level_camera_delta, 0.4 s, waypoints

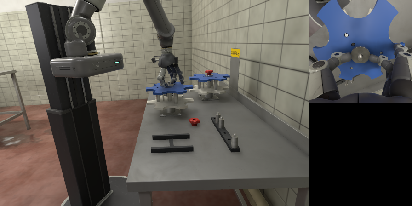R 67 232 1056, 2 100 4, 61 -4 79, 46, tips 0 -36 159, 30 101 174, 0 33 161, -30 95 176. Base. Camera 401, -2 30 95, 100 7 0

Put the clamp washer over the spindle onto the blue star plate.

R500500500500500499498t500499501i500501500m500501500r500499500 B500500500
